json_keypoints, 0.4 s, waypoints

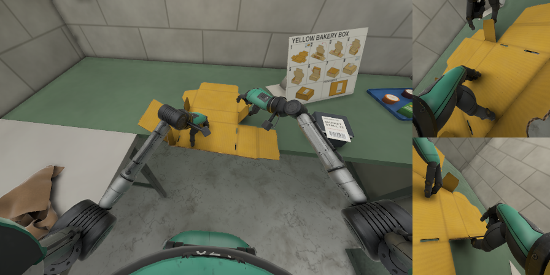R 642 -118 69, 47 28 -84, 55 65 52, 32, tips 18 15 124, 15 80 125, 6 44 75, -10 40 66, -22 39 60. L 520 64 15, 4 -1 -100, -89 45 -4, 96, tips 17 11 122, 21 -104 125, 4 -104 125, -13 -107 121, -28 -104 102. Base. Head 4 46. Camera 124 6 504, 61 5 -79, 7 -100 -1
{"right": {"points": [585.7, -151.7, 169.5, 627.4, -135.2, 55.2, 656.0, -101.1, 82.5], "thumb": [17.7, 14.7, 124.2], "index": [15.1, 80.1, 125.4], "middle": [6.1, 43.6, 74.5], "ring": [-10.0, 39.8, 66.5], "little": [-21.7, 39.0, 60.0]}, "left": {"points": [514.7, 65.6, 134.6, 467.9, 90.2, 12.3, 571.5, 38.2, 17.2], "thumb": [16.5, 10.8, 121.9], "index": [20.8, -103.9, 124.8], "middle": [4.0, -104.0, 125.4], "ring": [-12.6, -107.0, 121.3], "little": [-28.2, -104.1, 102.3]}, "base": [0.0, 0.0, 0.000], "head": [0.071, 0.802]}

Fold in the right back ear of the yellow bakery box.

{"right": {"points": [611.0, -81.2, 183.6, 633.9, -85.9, 63.1, 662.3, -45.4, 78.0], "thumb": [16.7, 15.7, 125.2], "index": [15.1, 79.8, 125.5], "middle": [6.9, 43.6, 74.2], "ring": [-10.0, 39.9, 66.6], "little": [-21.5, 39.0, 60.1]}, "left": {"points": [516.5, 65.2, 122.3, 466.7, 90.3, 1.2, 570.4, 38.4, 3.4], "thumb": [14.6, 7.9, 122.8], "index": [20.9, -105.8, 124.8], "middle": [5.0, -108.0, 125.4], "ring": [-12.5, -107.1, 121.2], "little": [-28.4, -103.7, 102.2]}, "base": [0.1, 0.0, 0.000], "head": [0.069, 0.802]}
